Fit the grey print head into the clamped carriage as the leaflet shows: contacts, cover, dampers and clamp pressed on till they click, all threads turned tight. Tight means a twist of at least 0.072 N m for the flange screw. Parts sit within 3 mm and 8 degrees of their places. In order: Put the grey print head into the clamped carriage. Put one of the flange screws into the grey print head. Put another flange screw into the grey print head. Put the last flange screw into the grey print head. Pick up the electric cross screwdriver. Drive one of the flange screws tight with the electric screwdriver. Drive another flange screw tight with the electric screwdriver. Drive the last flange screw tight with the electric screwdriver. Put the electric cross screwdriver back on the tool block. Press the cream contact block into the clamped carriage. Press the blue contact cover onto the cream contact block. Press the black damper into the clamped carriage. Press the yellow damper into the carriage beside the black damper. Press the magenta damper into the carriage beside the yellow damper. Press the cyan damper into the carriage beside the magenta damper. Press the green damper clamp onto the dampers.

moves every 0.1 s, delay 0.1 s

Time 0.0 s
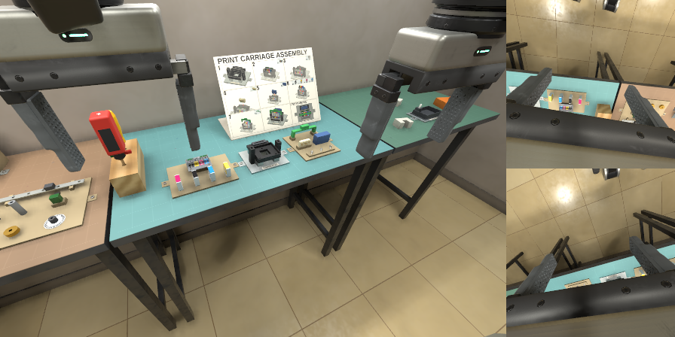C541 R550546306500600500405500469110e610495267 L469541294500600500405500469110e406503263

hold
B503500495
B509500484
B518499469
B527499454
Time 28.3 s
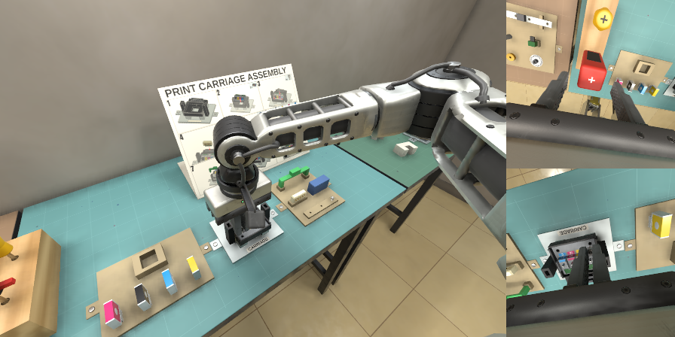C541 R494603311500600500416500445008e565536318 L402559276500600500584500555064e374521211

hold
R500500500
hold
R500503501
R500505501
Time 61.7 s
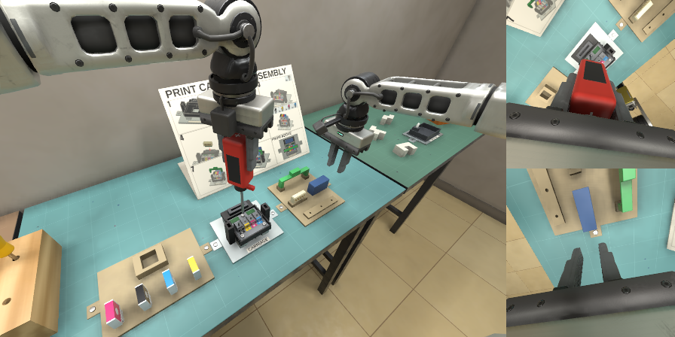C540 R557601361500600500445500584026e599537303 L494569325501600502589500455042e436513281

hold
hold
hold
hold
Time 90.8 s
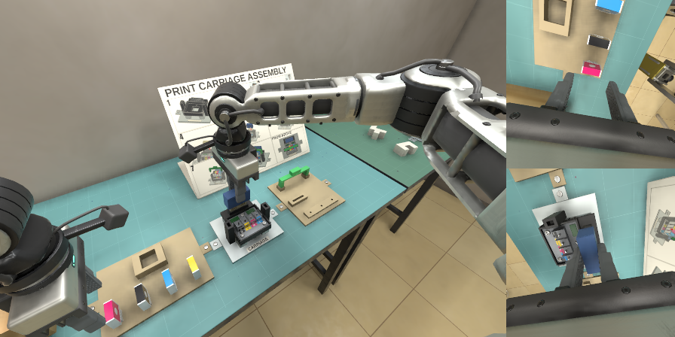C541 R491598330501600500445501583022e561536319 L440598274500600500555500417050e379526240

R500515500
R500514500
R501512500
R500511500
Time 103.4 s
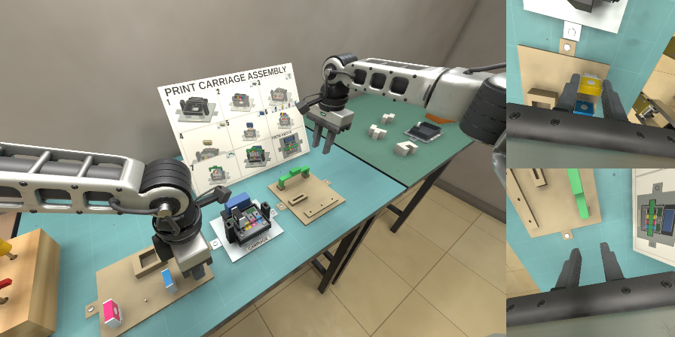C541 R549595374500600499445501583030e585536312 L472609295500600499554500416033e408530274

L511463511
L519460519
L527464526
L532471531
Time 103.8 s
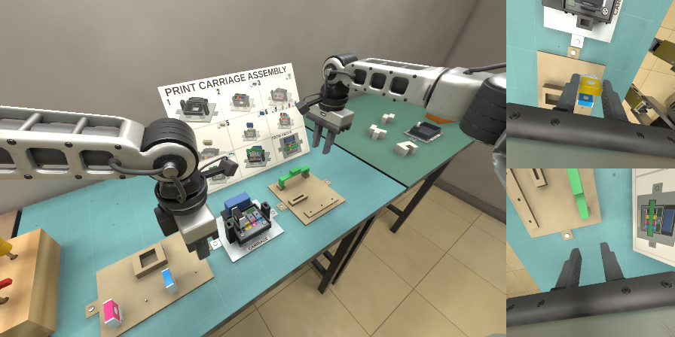C541 R549595374500600499445501583030e585536312 L478593301500600500554500416033e415522276

L535479534
L535487535
L528502528
L518514518501499500500
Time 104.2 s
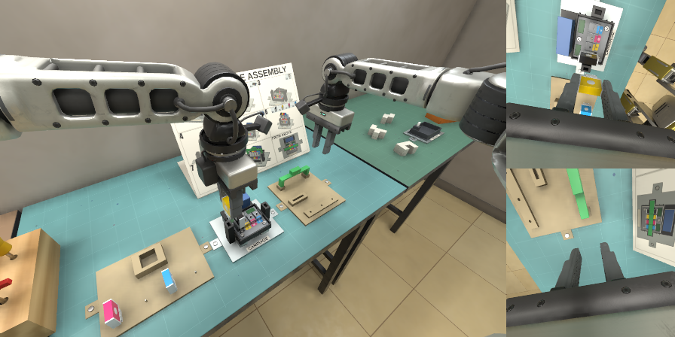C541 R549595374500600499445501583030e585536312 L493585316499600499554499416033e432523282

L508512509
hold
hold
hold
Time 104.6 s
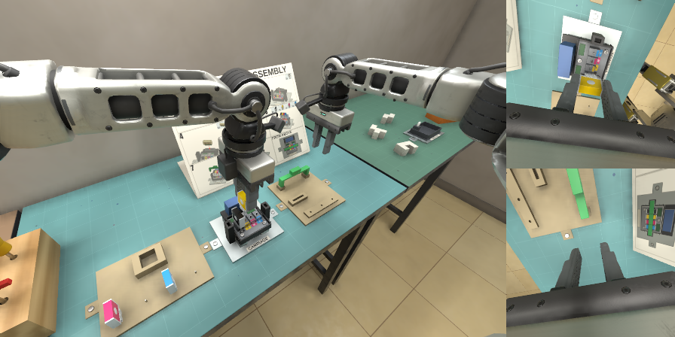C541 R549595374500600499445501583030e585536312 L496589319499600500555500416033e435525283

L500509501
L500518501
L500520500
L500518500
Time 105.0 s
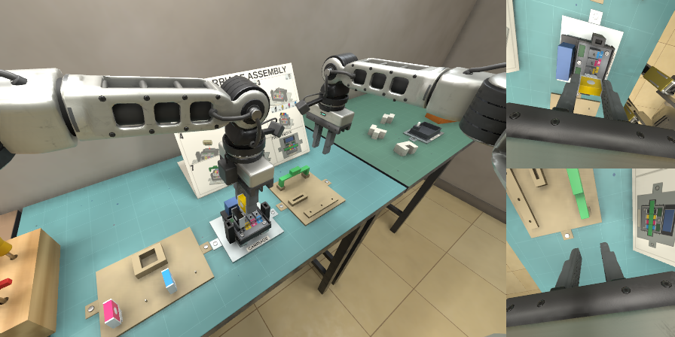C541 R549595374500600499445501583030e585536312 L496594320499600500555500416033e435528284

L500514500500500499500
L500510500
L500509500e503501501
L500509500
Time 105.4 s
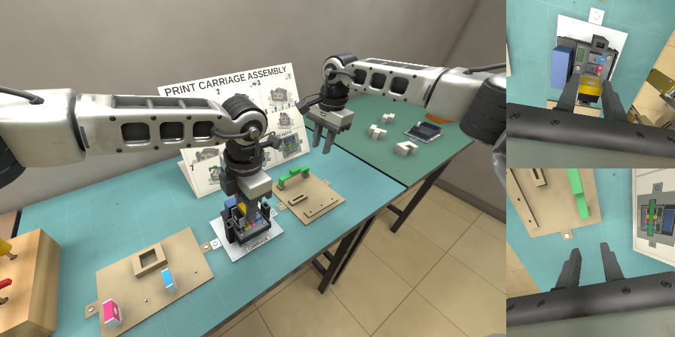C541 R549595374500600499445501583030e585536312 L496600319500600500555500416033e435530284

L500508500
hold
L500505500
L500502500
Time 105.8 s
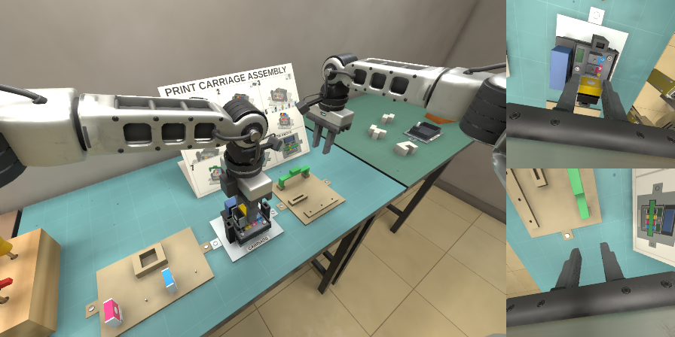C540 R549595374500600500445500583030e585536312 L496600320500600500555500416033e436530284

L500500500
L500499500
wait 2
L500498500500500500511
hold
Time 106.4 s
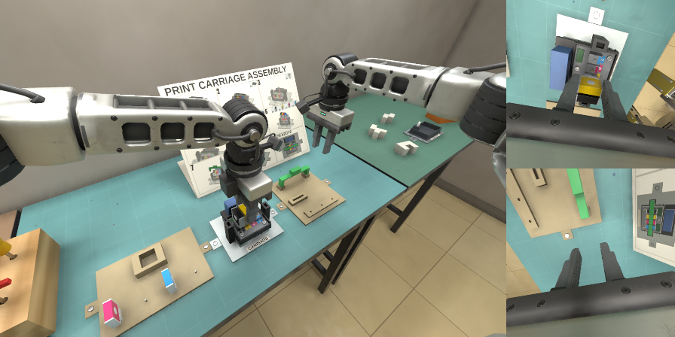C541 R549595374500600499445501583030e585536312 L496600319500600500555500416035e435529284

hold
hold
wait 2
L500486500
L497472498
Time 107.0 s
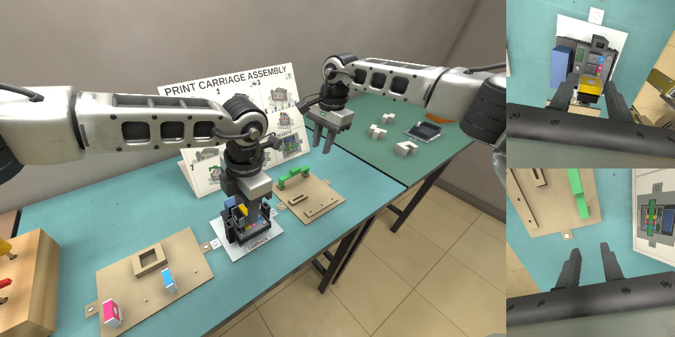C541 R549595374500600499445501583030e585536312 L496599319500600500555500416044e435529284

L483472487
L469481476500500500503
L462490470
L460498468
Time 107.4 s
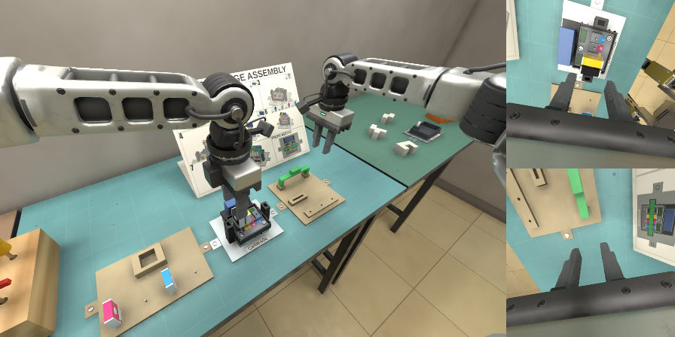C541 R549595374500600499445501583030e585536312 L487588312500600500555500416047e421521279

L460503467
L459505468499500500503
L459507468
L460509468
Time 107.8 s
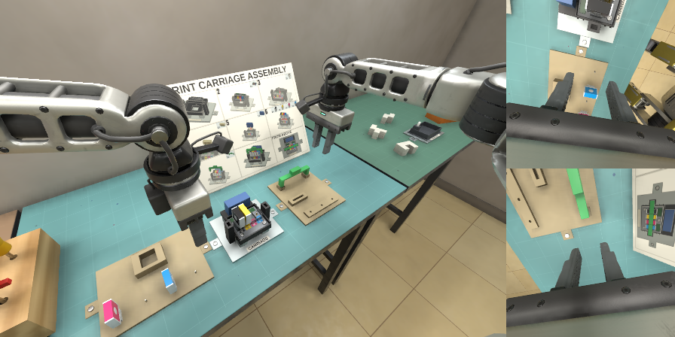C541 R549595374500600499445501583030e585536312 L469589298501600500555500416050e402521268

L460511468e464502467
L461513468
L462516470
L465519472
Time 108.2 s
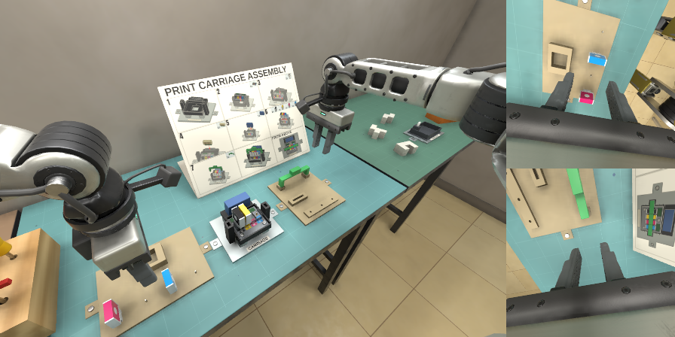C541 R549595374500600499445501583030e585536312 L452594284501600500555500416050e386524252

L473521478
L483521486500499501500
L492513494
hold
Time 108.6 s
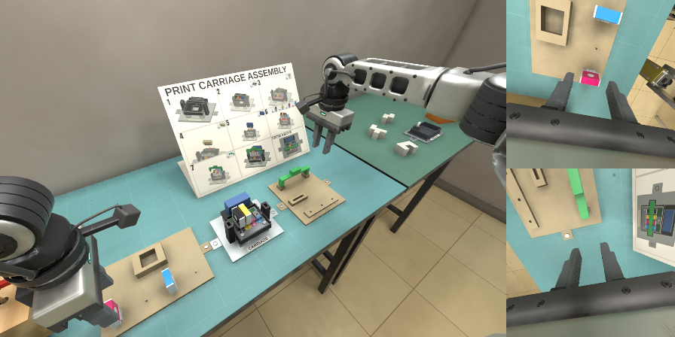C541 R549595374500600499445501583030e585536312 L442602276500600500555500417050e381528243

hold
L500500500
L500502500
L500512500500501500500
L500520500
